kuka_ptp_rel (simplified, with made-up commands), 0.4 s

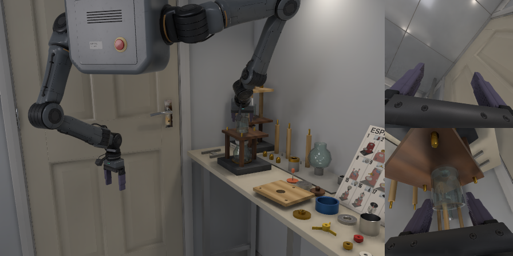R joints -65 132 6 122 19 -34 108, 477 -300 1033, 68 19 -71, -27 96 0, 66. L joints -33 3 -8 100 5 -67 -17, 200 214 746, 0 0 -100, 34 94 0, 94. Torso joints 583. Base. Camera -1078 -717 1357, 90 38 -22, 39 -92 -2

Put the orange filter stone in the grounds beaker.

R: PTP_REL {A1 2.03, A2 -1.23, A3 -1.50, A4 1.88, A5 0.03, A6 -0.12, A7 -1.21}
R: GRIP(69.8)
L: PTP_REL {A1 -0.05, A2 0.00, A3 -0.09, A4 -0.02, A5 0.06, A6 0.05, A7 0.02}
